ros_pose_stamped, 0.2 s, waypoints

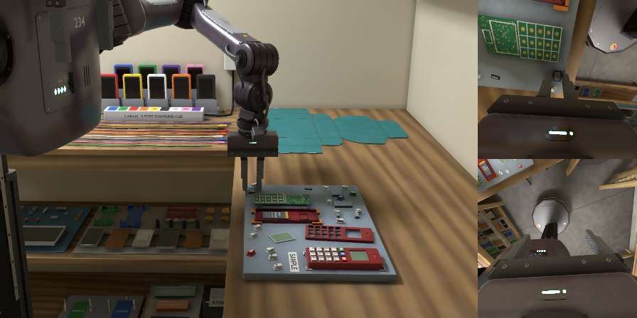R 229 -105 401, 0 0 -100, 0 -100 0, 110. L 356 352 34, 0 0 -100, -95 -31 0, 21. Base. Camera 697 -893 530, -27 91 -32, 96 29 0
right_pose: {position: {x: 0.2294, y: -0.1045, z: 0.4010}, orientation: {x: 1.000, y: 0.000, z: -0.001, w: 0.001}}
right_gripper: {position: 0.1100}
left_pose: {position: {x: 0.3558, y: 0.3524, z: 0.0342}, orientation: {x: 0.808, y: -0.589, z: -0.001, w: 0.000}}
left_gripper: {position: 0.0205}
base: {forward: 0.0000, left: 0.0000, turn_left: 0.000}

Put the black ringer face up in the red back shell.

right_pose: {position: {x: 0.2297, y: -0.1046, z: 0.4010}, orientation: {x: 1.000, y: 0.000, z: -0.001, w: 0.002}}
left_pose: {position: {x: 0.3561, y: 0.3519, z: 0.0301}, orientation: {x: 0.808, y: -0.589, z: 0.000, w: 0.000}}
left_gripper: {position: 0.0125}
base: {forward: 0.0000, left: -0.0002, turn_left: 0.000}
